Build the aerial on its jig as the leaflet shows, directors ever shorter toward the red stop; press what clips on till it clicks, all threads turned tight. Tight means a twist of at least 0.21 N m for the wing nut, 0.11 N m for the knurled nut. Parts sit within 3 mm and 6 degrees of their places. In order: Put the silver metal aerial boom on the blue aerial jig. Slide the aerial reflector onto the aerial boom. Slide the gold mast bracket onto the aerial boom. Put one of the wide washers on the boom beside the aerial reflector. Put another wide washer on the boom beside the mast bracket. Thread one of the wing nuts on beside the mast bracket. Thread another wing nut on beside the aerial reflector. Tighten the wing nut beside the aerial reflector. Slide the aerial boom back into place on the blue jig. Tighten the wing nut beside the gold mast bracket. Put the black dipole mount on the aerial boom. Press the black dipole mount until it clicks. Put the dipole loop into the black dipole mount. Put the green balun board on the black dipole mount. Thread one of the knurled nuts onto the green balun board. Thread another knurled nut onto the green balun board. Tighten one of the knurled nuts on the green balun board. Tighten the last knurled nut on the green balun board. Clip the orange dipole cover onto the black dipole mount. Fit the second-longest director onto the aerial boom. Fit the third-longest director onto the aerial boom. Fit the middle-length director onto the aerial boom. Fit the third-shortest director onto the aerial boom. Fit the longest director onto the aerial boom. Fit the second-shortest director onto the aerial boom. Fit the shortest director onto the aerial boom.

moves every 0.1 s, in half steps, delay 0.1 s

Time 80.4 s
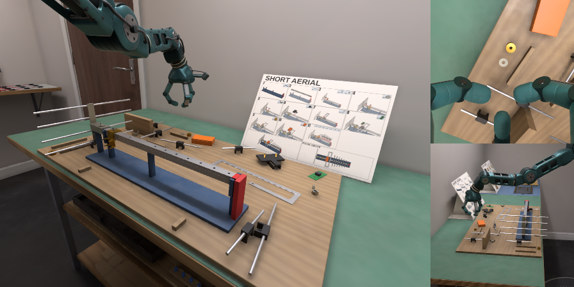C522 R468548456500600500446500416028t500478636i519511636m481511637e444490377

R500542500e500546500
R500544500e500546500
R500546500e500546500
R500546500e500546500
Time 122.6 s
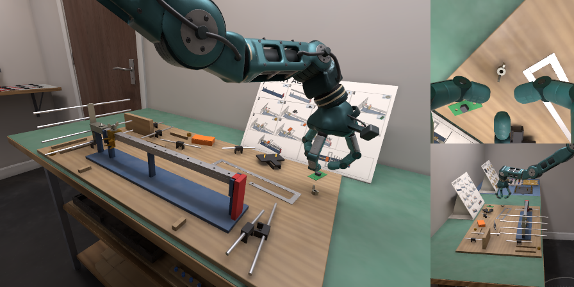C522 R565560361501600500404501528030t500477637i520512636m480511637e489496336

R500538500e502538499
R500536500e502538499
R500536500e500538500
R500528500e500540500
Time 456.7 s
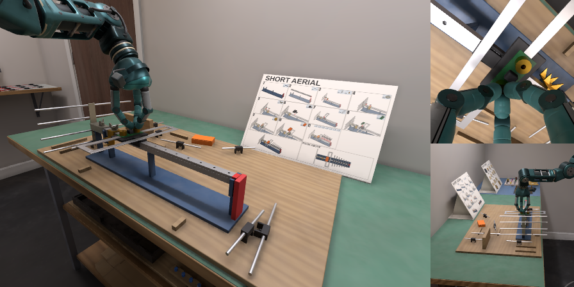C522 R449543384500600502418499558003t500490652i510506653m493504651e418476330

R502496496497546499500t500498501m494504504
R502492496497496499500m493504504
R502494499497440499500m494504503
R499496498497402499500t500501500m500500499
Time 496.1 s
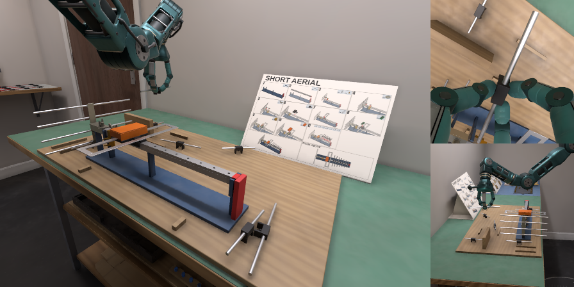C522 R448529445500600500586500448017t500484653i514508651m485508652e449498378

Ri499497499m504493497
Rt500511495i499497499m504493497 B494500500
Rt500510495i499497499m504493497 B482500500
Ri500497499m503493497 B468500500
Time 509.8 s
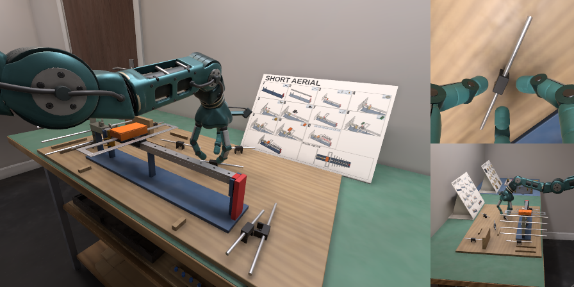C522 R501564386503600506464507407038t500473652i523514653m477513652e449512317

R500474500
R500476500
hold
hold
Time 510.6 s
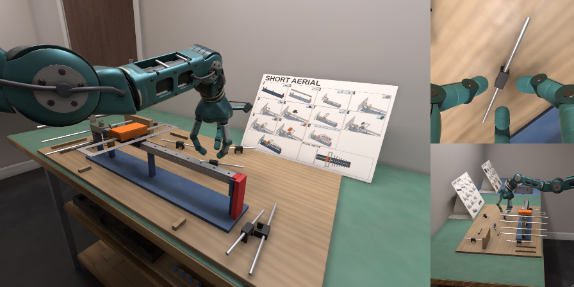C522 R501560386503600506464507407038t500473652i523514653m477513652e450511318

B516500500
R502506503
hold
hold
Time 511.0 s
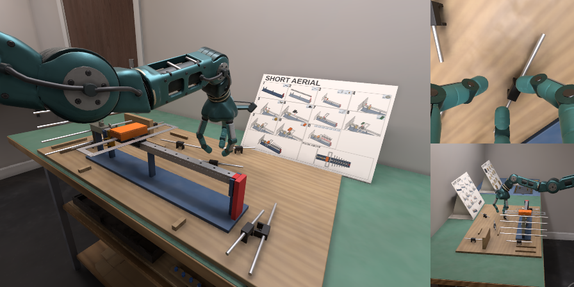C522 R505562391503600505464506407038t500473652i523514653m477513652e452511322

hold
hold
hold
hold
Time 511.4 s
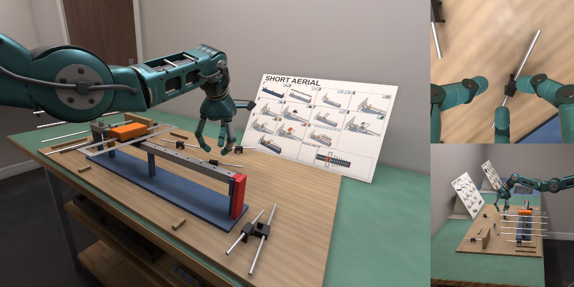C522 R504560390503600506464507407038t500473652i523514653m477513652e452511322

hold
hold
hold
R494500490497488502500
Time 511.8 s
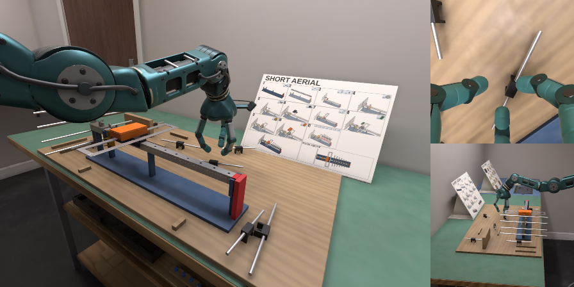C522 R504560390503600506464507407038t500473652i523514653m477513652e452511322

R487502480490476504500
R487512475490476504500
R488522481493482504500
R494522490
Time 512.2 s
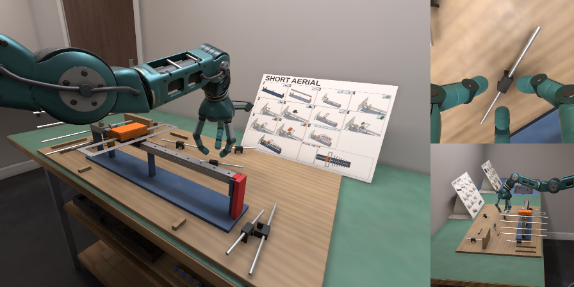C522 R502561387501600501476502403038t500473652i523514653m477513652e453512321

R498510497498496501500
hold
hold
R500508500
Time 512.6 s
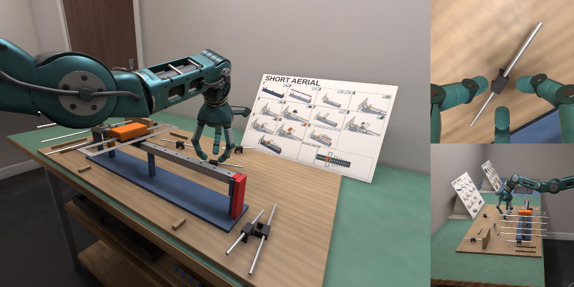C522 R501564385500600500480500402038t500473652i523514653m477513652e453512320

R500518500
R500524500
R499524498
R500516500
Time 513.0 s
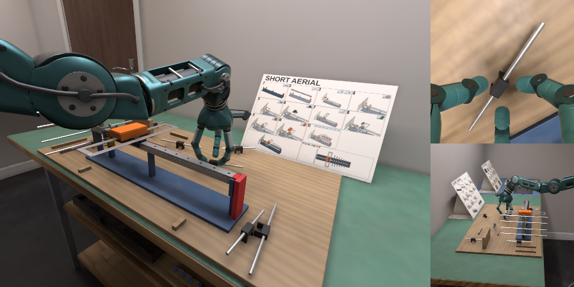C522 R501567385500600500480500402038t500473652i523514653m477513652e453513320

R500510500
R500504500
hold
hold
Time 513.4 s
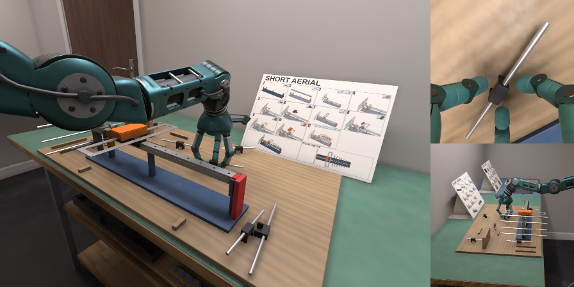C522 R501570385500600500480500402038t500473652i523514653m477513652e453513320

Rt500502500i497499500m502499500
Rt500504500i496497500m504498500
Rt500504500i495497500
Rt500504500i495497500m504498500
Rt500504500i495497500m504498500
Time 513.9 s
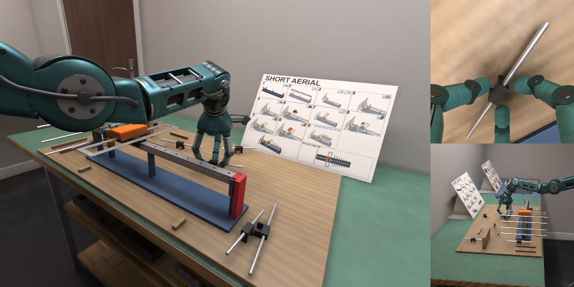C522 R501570385500600500480500402031t500476652i520511653m480512652e453513320

Rt500504500i495497500m504498500
Rt500504500i495497500m504498500
Rt500504500i495497500m504498500
Rt500499500i499500499m504497500
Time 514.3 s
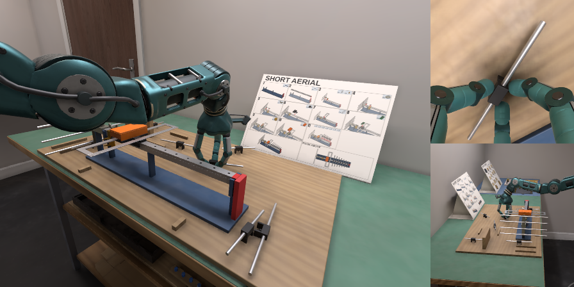C522 R501570385500600500480500402020t500481653i514508653m484509653e453513320

Rt500503499i495497497m504498498
Rt500508496i490494494m508495495
Rt500512495i487492493m510494494
Ri489493494m507495496
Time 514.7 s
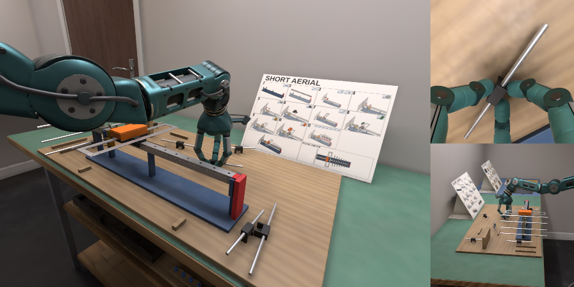C522 R501570385500600500480500402016t500480653i513507652m488507651e453513320

Rm505497497
Rt500511495i491494495m503497498
Ri491493495m503497498
Ri492493495m503497498
Ri492492495m503497498
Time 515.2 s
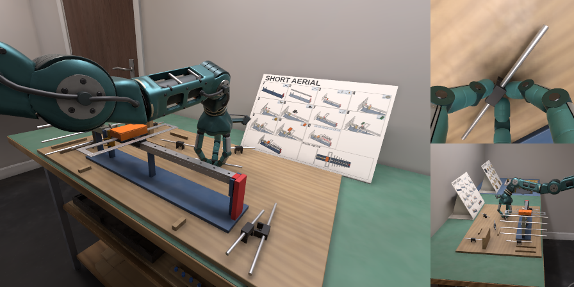C522 R501570385500600500480500402013t500480653i511506652m490506650e453513320

R500494500i492492495m502497499
R500484500i492492495m502497499e500486500
R500472500i493491495m502496499e499472498
R500462500i493491495m502496498e499462498
R500456500i493491495m502496498e499462498
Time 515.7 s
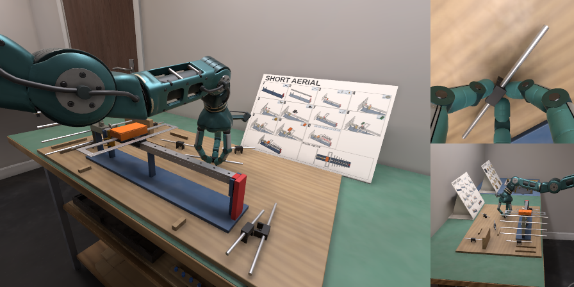C522 R502566385500600500480500402013t500480653i511506652m490506650e453511320

R500452500i493490495m502496498e500462500
R500458500t500512495i493490495m501496499e500464500
R500464500i493490495m501496499e499466498
R500466500t500512494i494490495m500496499e499466498
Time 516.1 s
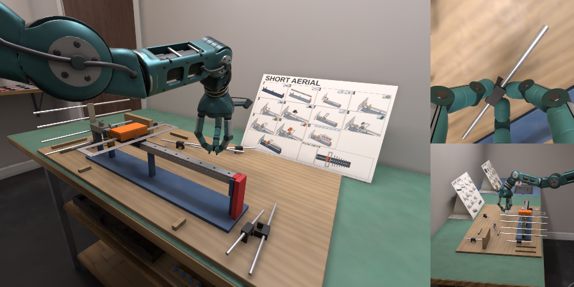C522 R502556385500600500480500402013t500481653i511507652m490506650e453501320

R500464500i494490495m500496499e499464498
R500464500i494490495m500496499e499464498
R500464500i494489495m500496499e499464498
R500466500i494489495m500496499e499464498
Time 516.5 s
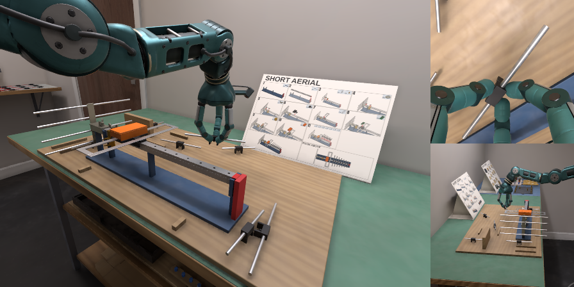C522 R502550385500600500480500402014t500481652i511507652m489506650e453495320

R500464500i494490494m500496499e499464498
R498464501i494490494m499496499e499464498
R498462501i494490495m499495499e499464498
R500464500i494490495m499495499e499464498
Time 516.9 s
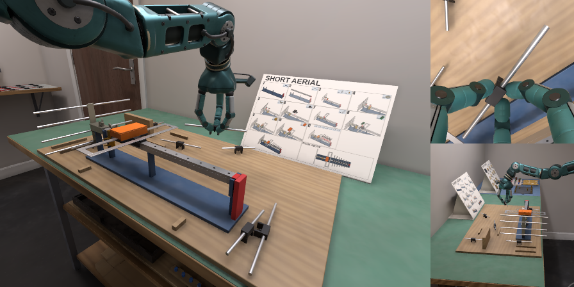C522 R501541385500600500480500402014t500481652i511507651m489506650e453486320

R500466500i494490496m499495500e501464497
R500464500i494490495m499495499e501464497
R500464500i494490495m499495499e499464498
R500462500i494490495m499495499e501464497
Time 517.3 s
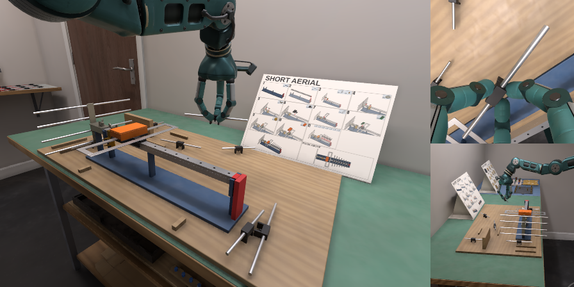C522 R501534385500600500480500402014t500481652i511507651m489506650e453478320

R500464500i494490495m499495499e501464497
R500464500i494490495m499495499e501464497
R500464500i494490495m499495500e499464498
R500464500i494490495m499495500e499464498
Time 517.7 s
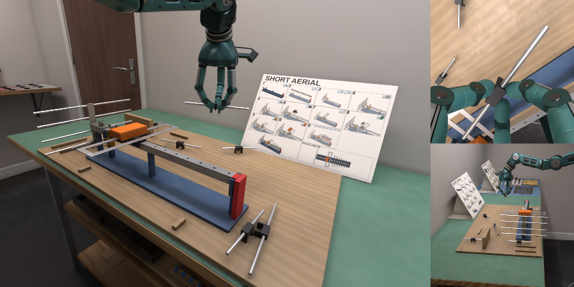C522 R501526385500600500480500402014t500481652i511507651m489506650e453471320

R500464500i494490495m499495499e499464498
R500466500i494490495m499495499e499464498
R500470500i494490495m499495499e499464498
R500478500i494490495m499495499e499468498
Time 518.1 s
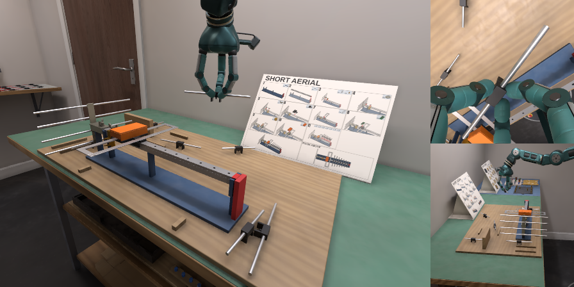C522 R501519385500600500480500402014t500481652i511507651m489506650e453463320

Ri494490495m499495499e499480498
Ri494490495m499495500
R500500500i494490495m499495500
Ri494490495m499495500
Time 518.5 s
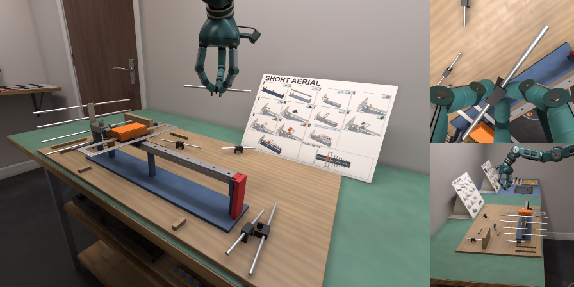C522 R501517385500600500480500402014t500481652i511507651m489506650e453461320

Ri494490495m499495499
R499500498503498501500i494490495m499495499
R484510486504482500500i494490495m499495499
R468524471508462497500i494490495m499495499
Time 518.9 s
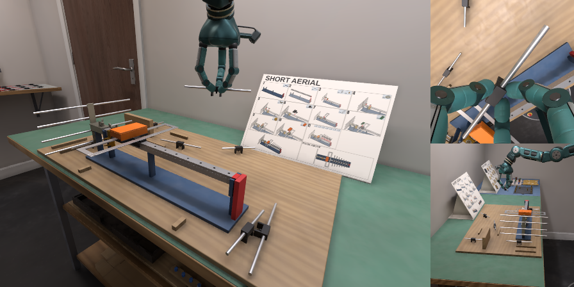C522 R501517385500600500481500402014t500481652i511507651m489506650e453461320

R453534459511444495500i494490495m499495499
R449538452515434493500i494490495m499495499
R445542450515430493500i494490495m499495499
R445544450514428492500i494490495m499495500
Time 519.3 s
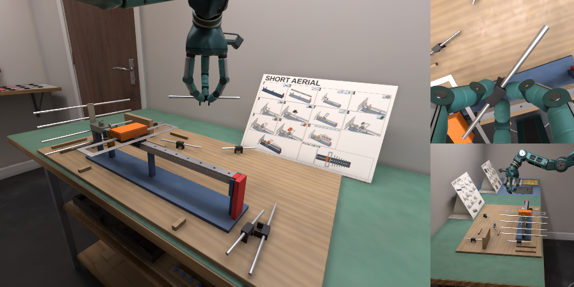C522 R492524377502599510523509403014t500481652i511507651m489506650e447483308

R445544450513430490500i494490495m499495500
R445544450511430488500i494490495m499495499
R447542448512432485500i494490495m500495499
R450542451512434485500i494490495m499495499
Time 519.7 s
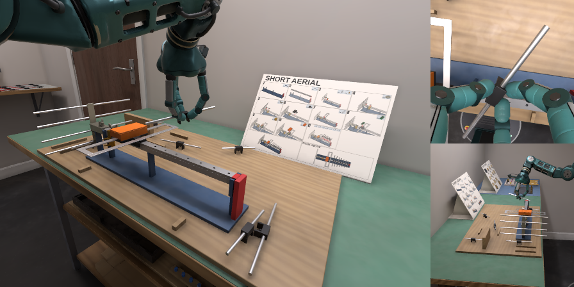C522 R482532368503598520562513423014t500481652i511507651m489506650e442492300

R462546462507450489500i494490495m499495499
R476548477505468492500i494490495m499495499
R489534490i494490495m499495499
R496516498500496500500i494490495m499495500
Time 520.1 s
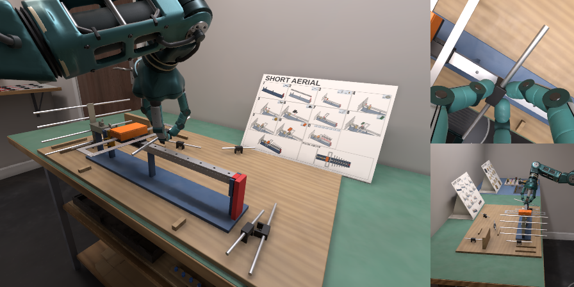C522 R474542360504596528587511452014t500481652i511507651m489506650e437499293

R500502500i494490495m499495500
Ri494490495m500495500
Ri494490495m500495499
Ri494490495m499495499
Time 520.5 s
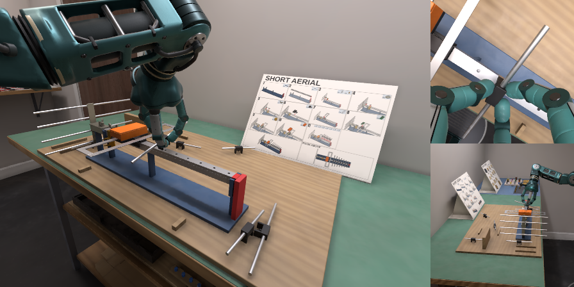C522 R474543360503596528588511453014t500481652i511507651m489506651e437499293

R500500500497500499500i494490495m499495499
R500500500492502495500i494490495m499495499
R499504503490504492500i494490495m499495499
R498510501i494490495m499495499
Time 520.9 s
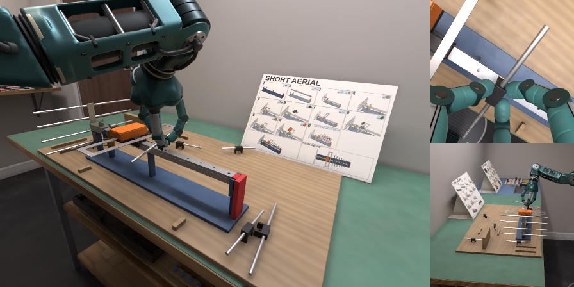C522 R474543359505597526587508452014t500481652i511507651m489506650e436499294

R499514503i494490495m499495499
R503510505i494490495m499495499
R506502506498500501500i494490495m499495499
R505500504495500503500i494490496m499495500
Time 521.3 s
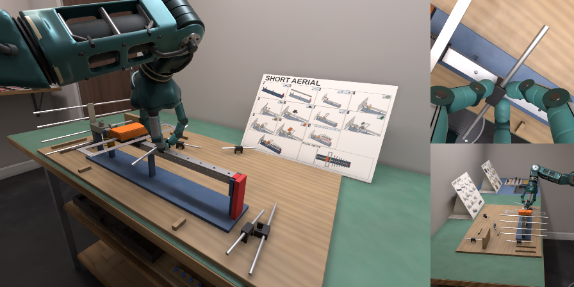C522 R474546360507597523587505451014t500481652i511507651m489506650e436498295

R503502505490500506500i494490495m499495500
R505506508481500512500i494490495m499495500
R505506508478500514500i494490495m499495499
R504508507479500515500i494490495m499495499
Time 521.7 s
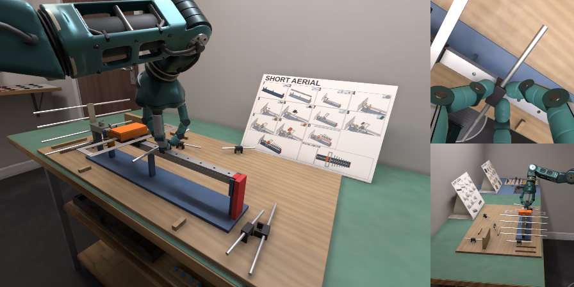C522 R475546361501599513587505450014t500481652i511507651m489506650e441492301

R501508502486500511500i494490495m499495499
R500504500493500504500i494490495m499495500
Ri494490495m499495500
Ri494490495m500495499
